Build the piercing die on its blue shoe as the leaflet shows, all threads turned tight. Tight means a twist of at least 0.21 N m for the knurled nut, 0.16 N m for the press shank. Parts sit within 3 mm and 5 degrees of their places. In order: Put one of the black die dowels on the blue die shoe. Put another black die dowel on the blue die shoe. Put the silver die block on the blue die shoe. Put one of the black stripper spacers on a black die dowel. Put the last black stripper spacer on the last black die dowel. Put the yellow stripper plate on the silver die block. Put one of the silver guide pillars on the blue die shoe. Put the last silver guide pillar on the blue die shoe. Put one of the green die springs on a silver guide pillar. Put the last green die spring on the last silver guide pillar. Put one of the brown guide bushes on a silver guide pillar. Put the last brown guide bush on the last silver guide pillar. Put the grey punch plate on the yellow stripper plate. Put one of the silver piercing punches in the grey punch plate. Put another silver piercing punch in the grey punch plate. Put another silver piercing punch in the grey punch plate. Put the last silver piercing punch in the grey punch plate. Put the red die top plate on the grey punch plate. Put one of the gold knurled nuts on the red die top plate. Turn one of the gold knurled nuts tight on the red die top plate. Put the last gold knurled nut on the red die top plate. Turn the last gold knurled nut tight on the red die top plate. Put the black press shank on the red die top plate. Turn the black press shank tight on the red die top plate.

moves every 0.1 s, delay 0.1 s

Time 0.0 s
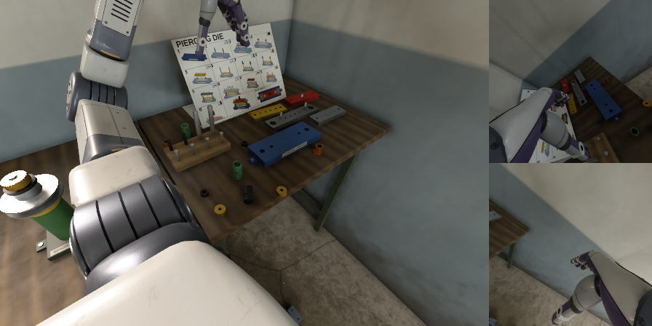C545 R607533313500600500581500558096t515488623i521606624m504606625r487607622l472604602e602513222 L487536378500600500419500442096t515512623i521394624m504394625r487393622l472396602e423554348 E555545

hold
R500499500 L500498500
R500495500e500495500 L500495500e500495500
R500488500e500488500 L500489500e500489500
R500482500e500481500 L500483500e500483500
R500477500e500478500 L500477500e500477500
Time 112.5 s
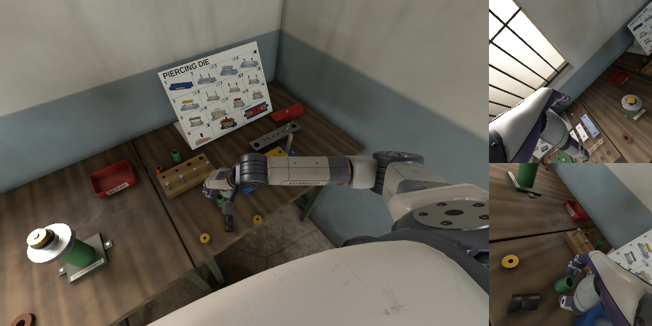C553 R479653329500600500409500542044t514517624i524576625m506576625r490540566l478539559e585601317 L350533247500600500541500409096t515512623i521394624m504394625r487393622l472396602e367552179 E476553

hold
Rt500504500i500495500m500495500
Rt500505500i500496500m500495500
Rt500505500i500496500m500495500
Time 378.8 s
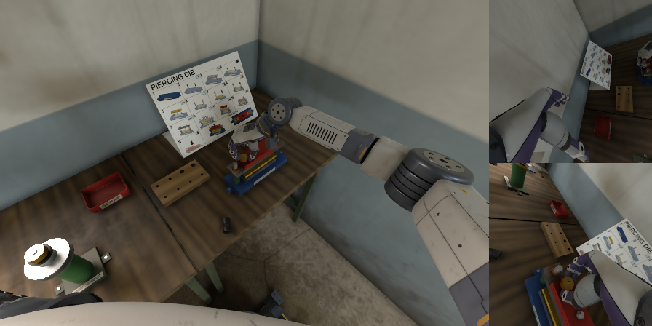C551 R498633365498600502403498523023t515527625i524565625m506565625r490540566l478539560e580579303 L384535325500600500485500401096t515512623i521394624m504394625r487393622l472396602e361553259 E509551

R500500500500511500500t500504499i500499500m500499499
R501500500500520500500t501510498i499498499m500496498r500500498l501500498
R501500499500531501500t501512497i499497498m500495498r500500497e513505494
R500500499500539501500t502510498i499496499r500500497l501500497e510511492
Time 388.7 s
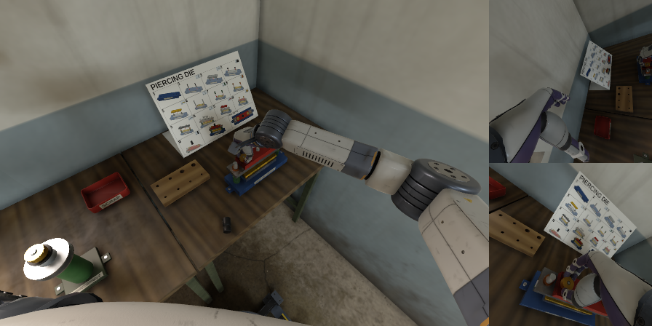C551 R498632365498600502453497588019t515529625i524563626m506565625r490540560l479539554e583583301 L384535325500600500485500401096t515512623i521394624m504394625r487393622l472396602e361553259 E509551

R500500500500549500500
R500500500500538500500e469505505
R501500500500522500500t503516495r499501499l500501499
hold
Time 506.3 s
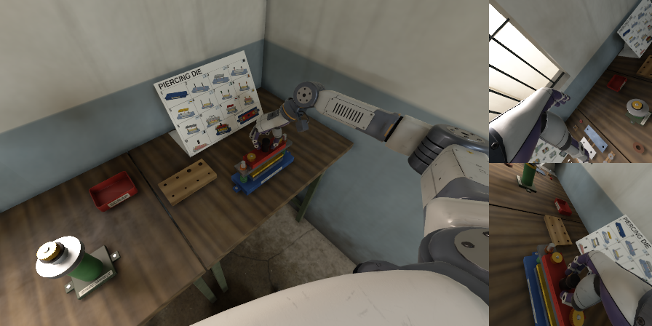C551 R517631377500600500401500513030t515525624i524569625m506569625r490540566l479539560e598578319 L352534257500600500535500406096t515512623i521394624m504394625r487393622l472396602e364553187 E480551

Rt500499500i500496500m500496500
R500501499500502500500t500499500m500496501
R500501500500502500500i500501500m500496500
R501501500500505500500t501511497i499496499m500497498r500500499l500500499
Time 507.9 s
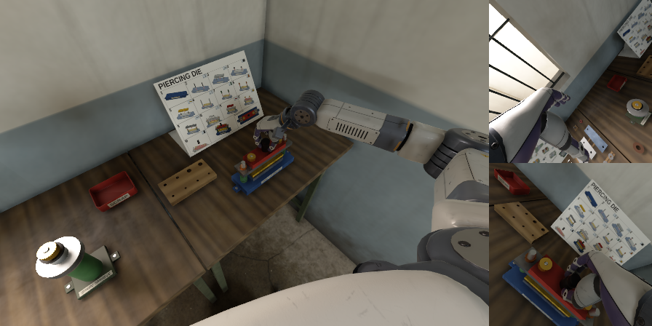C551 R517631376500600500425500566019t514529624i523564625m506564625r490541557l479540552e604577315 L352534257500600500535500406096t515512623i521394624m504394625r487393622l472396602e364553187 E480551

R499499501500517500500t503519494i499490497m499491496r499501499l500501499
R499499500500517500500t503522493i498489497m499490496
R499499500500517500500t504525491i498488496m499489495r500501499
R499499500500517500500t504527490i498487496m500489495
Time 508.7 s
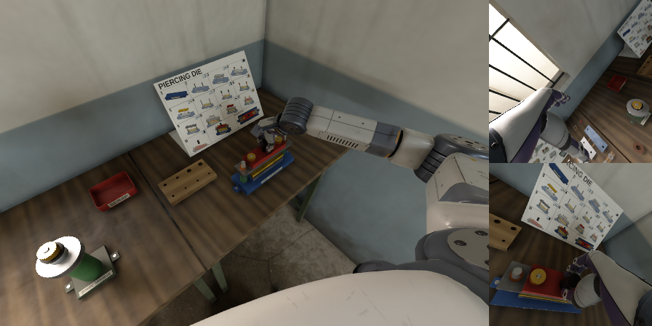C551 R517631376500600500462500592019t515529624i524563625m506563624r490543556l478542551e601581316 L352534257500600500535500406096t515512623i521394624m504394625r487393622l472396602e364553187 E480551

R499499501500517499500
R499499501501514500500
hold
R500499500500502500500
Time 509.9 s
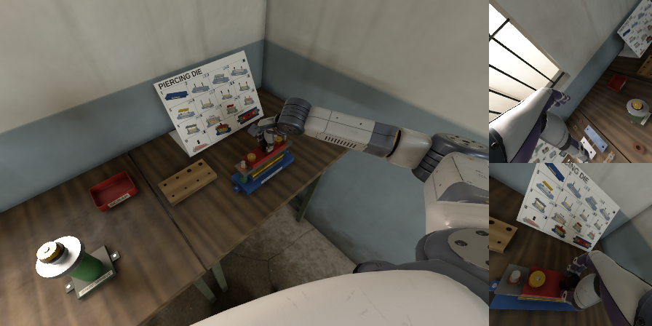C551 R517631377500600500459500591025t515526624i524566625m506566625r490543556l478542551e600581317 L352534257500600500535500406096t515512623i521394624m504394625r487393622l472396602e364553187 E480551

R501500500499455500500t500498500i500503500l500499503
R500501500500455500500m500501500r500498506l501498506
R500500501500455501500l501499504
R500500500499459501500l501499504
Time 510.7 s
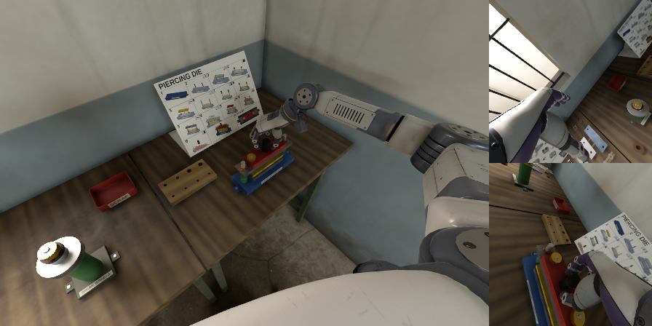C551 R516631376500600500401500514032t514523624i524570625m506570625r490541564l479539559e599577319 L352535257500600500535500406096t515512623i521394624m504394625r487393622l472396602e364553187 E480551

R501500500
hold
hold
R500501500500501500500t500505500i500497500m500496500
R500501499500502499500
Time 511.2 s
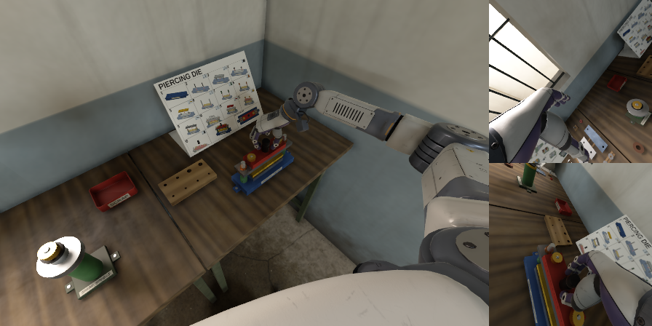C551 R517631377500600500401500512032t515523624i524570625m506570625r490541566l478539560e599577320 L352535257500600500535500406096t515512623i521394624m504394625r487393622l472396602e364553187 E480551

R501500499500502499500i500497500m500496500
R500500500500502500500t500504500i500497500m500496500
R500500500500502500500t500499500i500497500m500496500
R500500500500503500500i500497500m500501500
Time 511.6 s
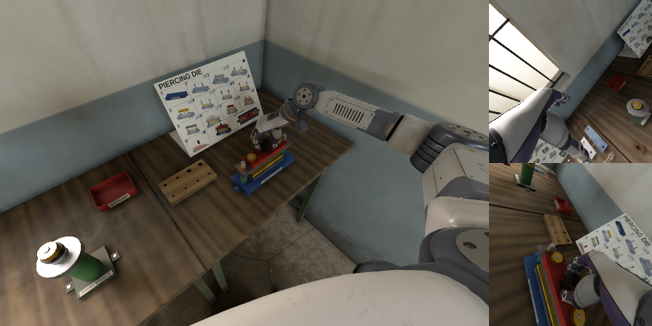C551 R517632376501600500401501515023t515528624i524566625m506566625r490541566l478539560e599577319 L352535257500600500535500406096t515512623i521394624m504394625r487393622l472396602e364553187 E480551

R500500500500508500500t500501500i500501501m500499500
R501500500500513500500t501512497i499497499m500495498r500500499l501500499e508494496
R500500499500516500500t502520494i499492497m500490496r500500497l501500497
R500500500501517500500t501513497i499494498m500494498
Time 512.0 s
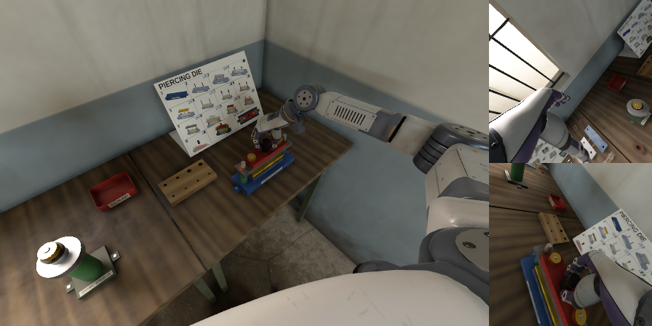C551 R517632376501600500403501524022t515528624i524565625m506565625r490541565l479539560e600576318 L352535257500600500535500406096t515512623i521394624m504394625r487393622l472396602e364553187 E480551

R499499500501517500500t502514496i499494498m499492497r500500497l501500497
R499499500500517500500t502517495i499493498m499491497r500500497l501500497
R500499500500517500500t502519494i499492497m500490496
R500499500500517500500t503519494r500500497l500500498
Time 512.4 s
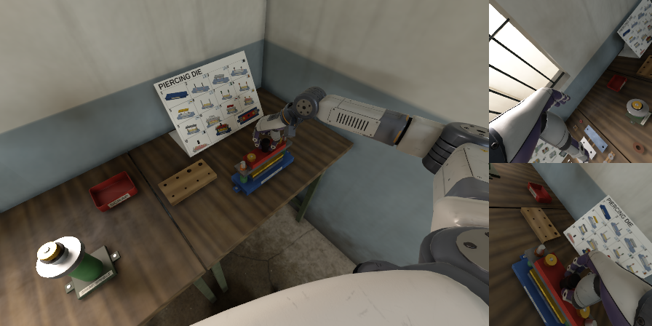C551 R517632376501600500411501545020t514529624i524564625m506564625r490540561l479539556e603575317 L352535257500600500535500406096t515512623i521394624m504394625r487393622l472396602e364553187 E480551

R500499500500517500500i499492498l500500498
R499499500500517500500m499490496r500501497
R500499500501517500500t505522493i498491498m499489496l500501498
R500499500501517500500t507525491i498490497m499487495
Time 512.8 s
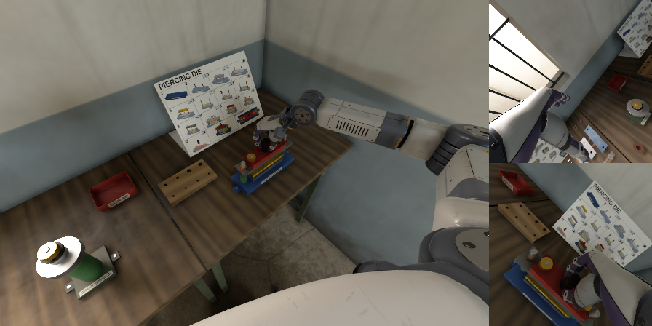C551 R517632376501600500423501564019t513530624i524563625m507564625r490540558l479539553e604575316 L352535257500600500535500406096t515512623i521394624m504394625r487393622l472396602e364553187 E480551

R500499501500517500500t508527490i497489496m499486494r499501499l500501499
R500499501500517500500l500501499
R500499501500518500500t509527490r500501499
R500499501500517500500r500501499l500501499
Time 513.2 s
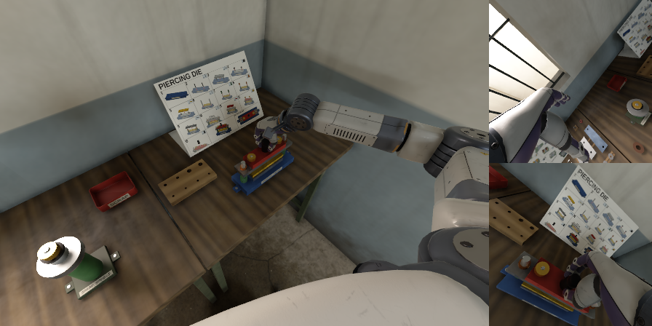C551 R517632376500600500439500579018t511530624i524563625m506564625r490542557l479540551e603577316 L352535257500600500535500406096t515512623i521394624m504394625r487393622l472396602e364553187 E480551

R500500501500514500500
R500500500500509500500
R499500499500507500500t511528489i498488496m500489495r500501500
R499500500500506500500
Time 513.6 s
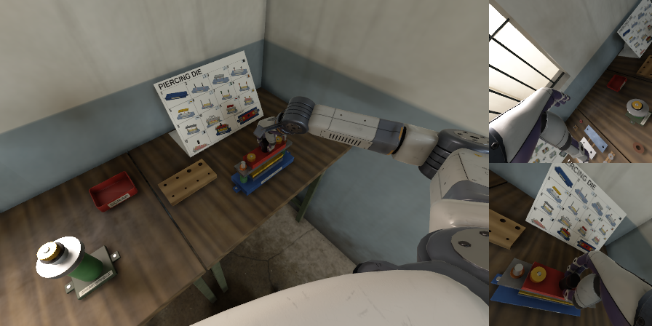C551 R517632376500600500454500589018t511530624i523564625m506562624r490542556l478541551e602578316 L352535257500600500535500406096t515512623i521394624m504394625r487393622l472396602e364553187 E480551

R499500500500506500500e497499503
R499500500500506500500
R499500499500510500500t513528489
R498500499500514500500
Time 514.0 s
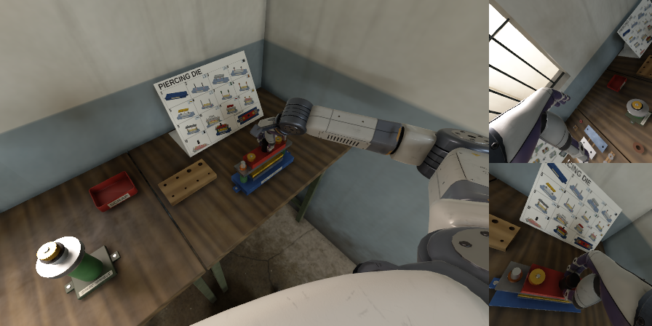C551 R517632377500600500461500592018t511530624i524564625m506562624r490543556l478541551e601578317 L352534257500600500535500406096t515512623i521394624m504394625r487393622l472396602e364553187 E480551

R498500500500513499500
R498500500500509499500
R498500499499507500500t514527489i497486495
R498500499499506500500
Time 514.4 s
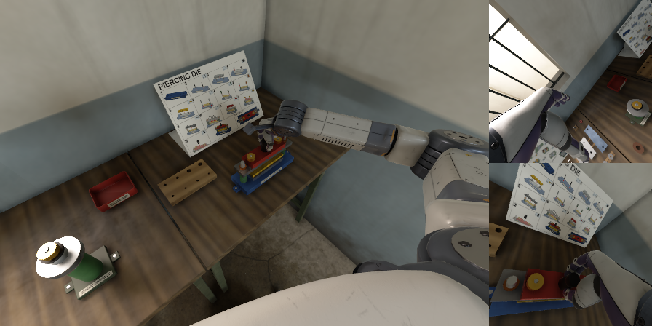C551 R517632377501600501475500597017t511531624i524564625m506561624r490543556l478541551e599580318 L352534257500600500535500406096t515512623i521394624m504394625r487393622l472396602e364553187 E480551

R498500499500506500500
R497500499500505500500
R496500498500504500500
Rt512525490i498483494m500495498
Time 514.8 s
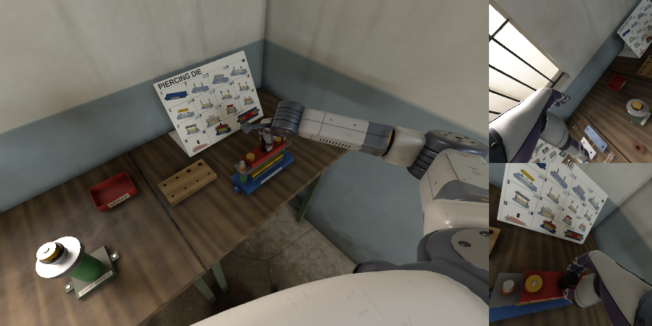C551 R517632377501600501483500599015t513532623i523566625m506558623r490543556l478541551e598581318 L352534257500600500535500406096t515512623i521394624m504394625r487393622l472396602e364553187 E480551

hold
R496500498
hold
R496500498499497500500t506513496i498490497m500498499
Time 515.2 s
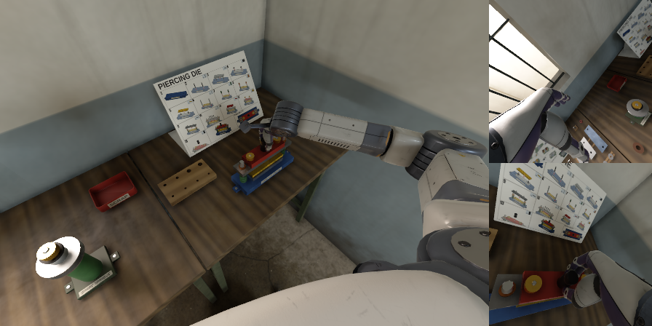C551 R517631377501600501485500599014t514533623i524566625m506558623r490543556l478541551e597581318 L352534257500600500535500406096t515512623i521394624m504394625r487393622l472396602e364553187 E480551

R497500498499493500500t499500500i499500500m499500500
R497500498500486500500t500498500i500502500m500502500
R497500498500478501500t500496500i500504500m500504500
R497500498499469500500t502494500i500505500m501509501r500499502l500499501
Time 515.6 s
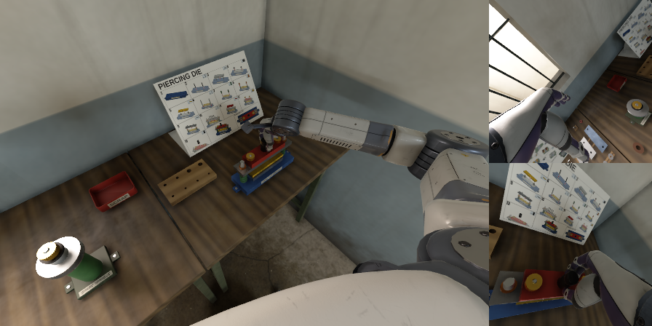C551 R517631377501600500477500597018t513531624i524568625m505559623r490543556l478541551e599580318 L352534257500600500535500406096t515512623i521394624m504394625r487393622l472396602e364553187 E480551

R498500498499461500500t502494500i500503500m501510501r500500504l501498505
R499501500500457500500t503495501i500499500m501509502r500499504l500499504
R501501500500456501500t501498501m500504501l500499503
R501500501499459501500m500500501r500497504l500499504
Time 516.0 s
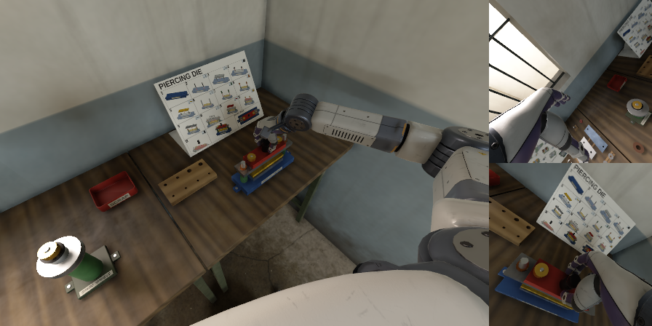C551 R517632376501600500435501576032t515524624i524572625m507570624r490543560l478540554e603576316 L352535257500600500535500406096t515512623i521394624m504394625r487393622l472396602e364553187 E480551

R501500501499463501500r500498504
R500500501500472501500r500499505l501500503e494498506
R500500500r500500502
R500500499500495500500r500500502
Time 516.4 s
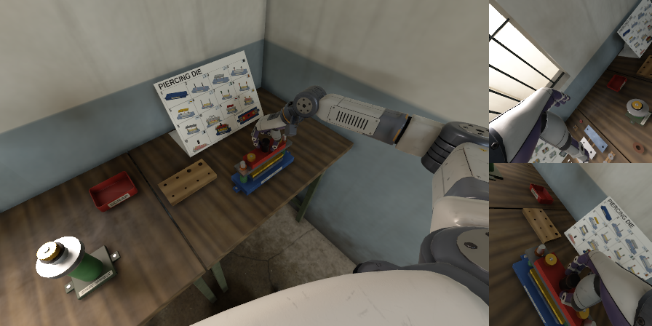C551 R517632377500600500407500537032t515523625i524570625m507570625r490540564l478539558e602575318 L352534257500600500535500406096t515512623i521394624m504394625r487393622l472396602e364553187 E480551

Rl500500501
hold
Rt500506500i500495500m500495500
R500500500500501500500
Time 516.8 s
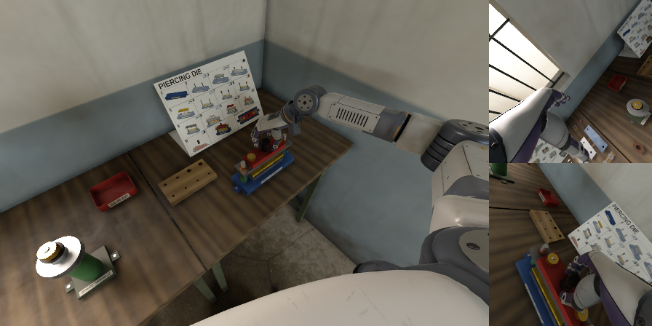C551 R517631376500600500406500533032t515523625i524570625m507570625r490540566l479539560e602574318 L352534257500600500535500406096t515512623i521394624m504394625r487393622l472396602e364553187 E480551

R499500500500502500500t500505500i500495500m500495500
Rt500505500i500495500m500495500
R500500500500502500500t500500499i500499500m500494500
Rt500507498i499497499m500497498r500500499
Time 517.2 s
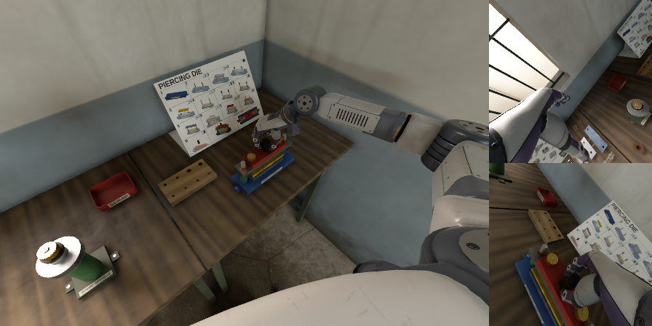C551 R517631376500600500406500535022t515528625i524565626m507565626r490540566l479539560e602574318 L352534257500600500535500406096t515512623i521394624m504394625r487393622l472396602e364553187 E480551

R500500499500503500500t502518494i499492497m499493496r500500497l500500498
R500500499500508500500t503526491i498489496m499489494l501500497
R500499500500513500500r500500497
R500499500500516500500i498489496r500500497l501501497
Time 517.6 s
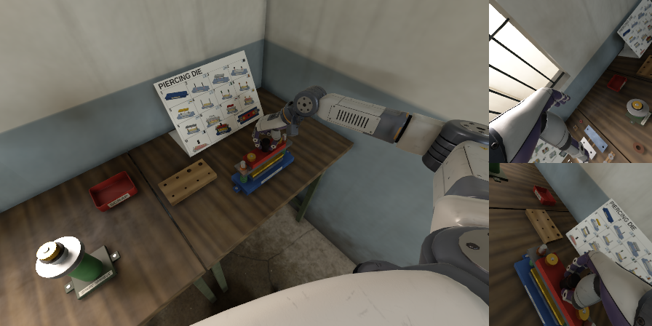C551 R517632376500600500408500539019t514529624i524563625m506564625r490540564l479539558e602574318 L352534257500600500535500406096t515512623i521394624m504394625r487393622l472396602e364553187 E480551

R500499500501517500500t505526491i498488496m500488495r500500497
R500499501501517500500t506528490m499487494r500500497l500500498
R500499501500517500500t508528490r500500497l500500498
R500499501500518500500m499486494l500500498
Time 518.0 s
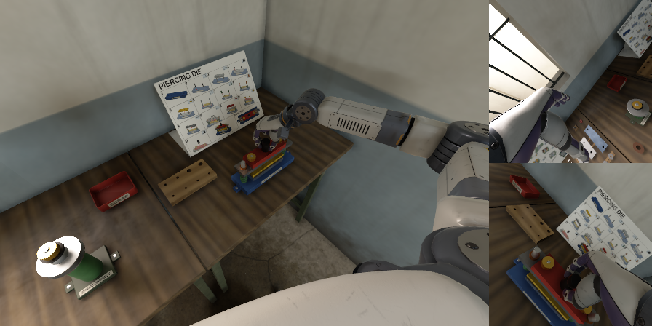C551 R517632376500600500418500558019t511530624i524562625m507564625r490540560l479540555e604574317 L352534257500600500535500406096t515512623i521394624m504394625r487393622l472396602e364553187 E480551

R500499501500517500500
R500499501500513500500t511527490i497488496r500501498l500501498
R500499501500509500500
R500499501500507500500t514527490i497487496
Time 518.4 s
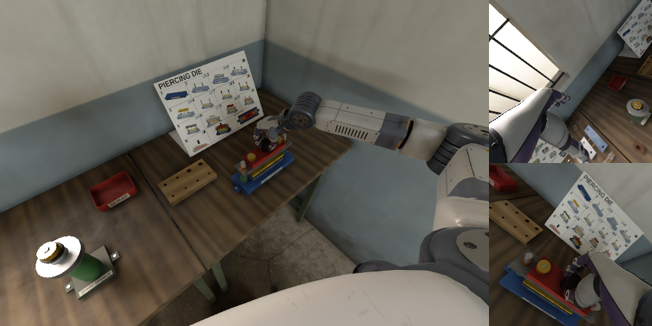C551 R517631376500600500432500573017t509531623i524563625m506564625r491540558l479540553e604575316 L352534257500600500535500406096t515512623i521394624m504394625r487393622l472396602e364553187 E480551

R499499500500506500500m500488495r499501499l500501499
R499499499500506500500
R499499499500506500500
R499499499500507500500t514528489i497486495m499489495r500502499
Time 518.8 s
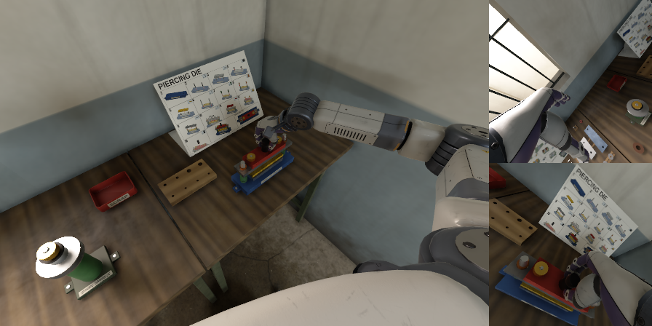C551 R517631377500600500438500579017t510530624i524563625m507562624r490541556l478541551e603575316 L352534257500600500535500406096t515512623i521394624m504394625r487393622l472396602e364553187 E480551

R498499499500507500500
R497499498500506500500
R497499498500505500500t514527489i498485494m499492497
R497499498500506500500
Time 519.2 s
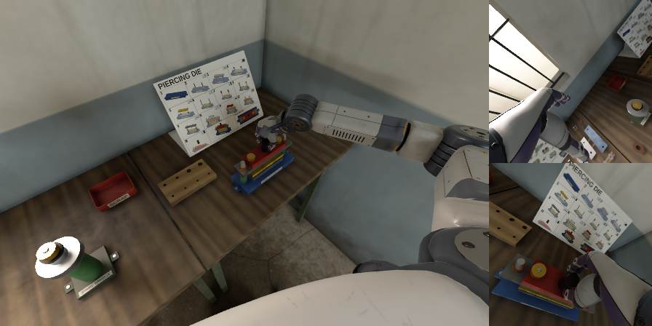C551 R517631377500600500445500584016t511531624i523564625m506560624r490543556l478542551e603576316 L352534257500600500535500406096t515512623i521394624m504394625r487393622l472396602e364553187 E480551

R497499498500507500500
R496499498500510500500t515527489i497483494m500494497
R496499498500514500500
R496499498500516500500
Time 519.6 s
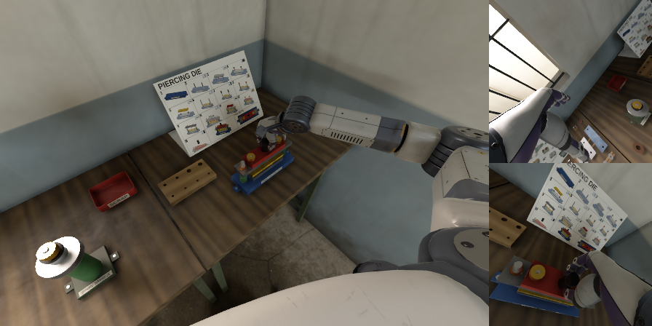C551 R517632377500600500453500588015t511532623i524565625m505559624r490543556l478542551e602577317 L352534257500600500535500406096t515512623i521394624m504394625r487393622l472396602e364553187 E480551

R496499498500516500500e492503505
R496499498500513500500
R495499498500509500500t516525489i496481493m500497499
R495499497500507500500
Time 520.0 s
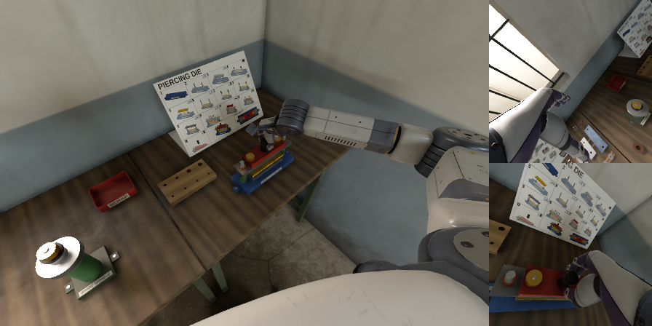C551 R517632377501600500472500596012t512534623i524566626m505556622r490543556l478542551e600578318 L352534257500600500535500406096t515512623i521394624m504394625r487393622l472396602e364553187 E480551

R495499497500506500500t515522491i497478492m500500501
R495499497500505500500
R495498498500505501500t514520492i497479492m500496498
hold
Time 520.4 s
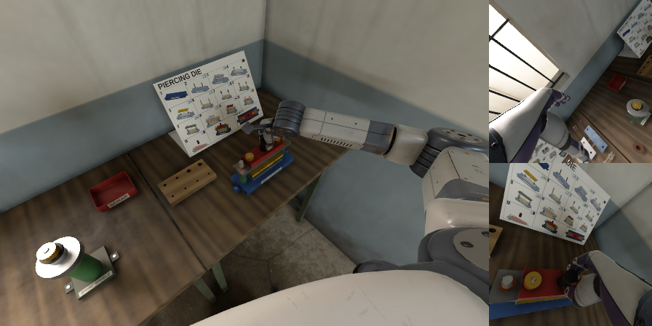C551 R517632377501600500480500598010t513536622i525567626m505555622r490543556l478542551e598579318 L352534257500600500535500406096t515512623i521394624m504394625r487393622l472396602e364553187 E480551

hold
hold
R499499499500500500500
hold
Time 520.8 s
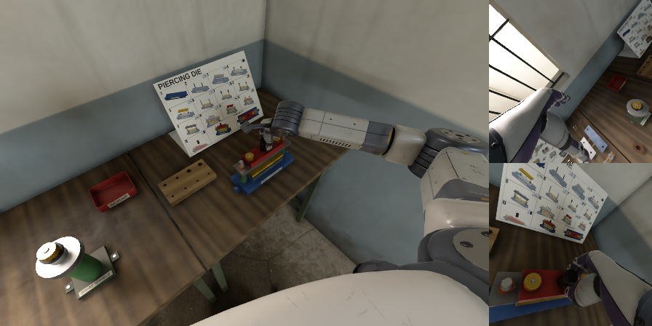C551 R517632377501600500483500599008t513536622i524567626m505551620r490543556l478542551e598580319 L352534257500600500535500406096t515512623i521394624m504394625r487393622l472396602e364553187 E480551

Rt514519492m500501500
hold
Rt511516493i498481493
R494499498t505507498i499491498
R493498497t499500500i500501500
R492498497t500498500i499503500m500502500
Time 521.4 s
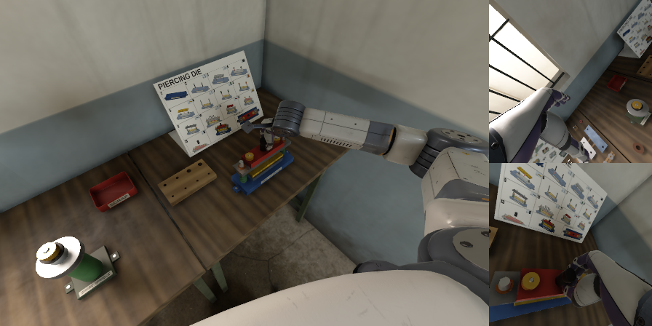C551 R518632377501600500484500599008t516536622i524566626m505552620r490543556l478542551e598579318 L352534257500600500535500406096t515512623i521394624m504394625r487393622l472396602e364553187 E480551

Rt501496500i500504500m500504501
Rt503487501i500510499m500516503r500499502l500499501
Rt502485501i500510499m501522504r500498506l501498505
Rt500489501i500504499m501523504r500499505l500499504
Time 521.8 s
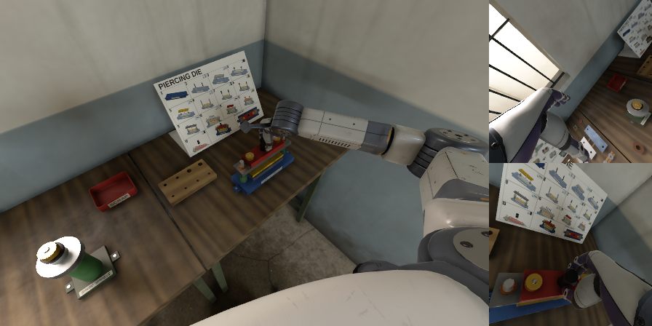C551 R517631377501600500484500599020t515530623i523573626m505557621r490543556l478541551e598580319 L352534257500600500535500406096t515512623i521394624m504394625r487393622l472396602e364553187 E480551

Ri500497500m501511502r500499503l500499503
Rt499499500m500501501r500500502l500500502
Rm500496500r500500502
Rm500497500r500500502l501500502
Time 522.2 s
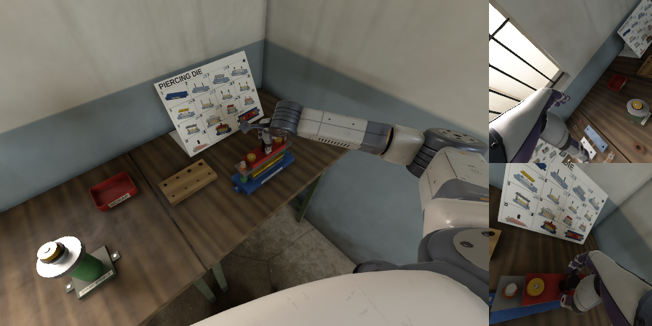C551 R517631377500600500483500599043t515519624i523575625m506578625r490541561l478540556e598580319 L352535257500600500535500406096t515512623i521394624m504394625r487393622l472396602e364553187 E480551

Rr500500502
R500495500r500500502l500500502
R500488500r500500502l500500502
R500482500
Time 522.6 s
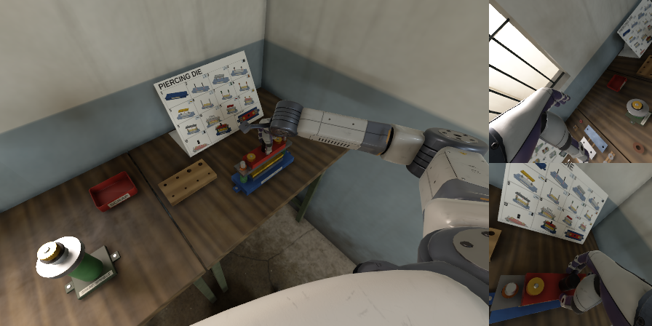C551 R517631377501600500483500599041t515519624i523575625m506575625r490541564l479540558e598580319 L352535257500600500535500406096t515512623i521394624m504394625r487393622l472396602e364553187 E480551

R500481500r500499501
R500482499r500499501
R500481500
R500486500
